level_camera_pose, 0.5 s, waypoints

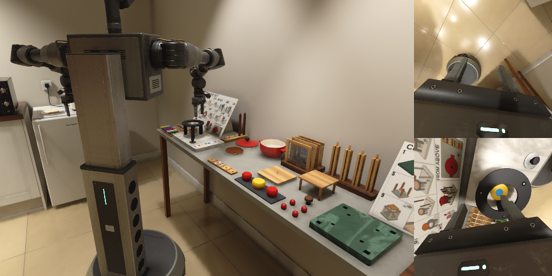R -54 418 1673, 0 100 1, -46 1 -89, 76. L -871 395 1609, 0 100 0, 51 0 86, 68. Base. Camera 587, 0 33 94, 100 0 0
R486604668500600501454501411076 L282599652500600500551500586068 B500500500

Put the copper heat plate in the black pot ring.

R515613634500600500454500411076
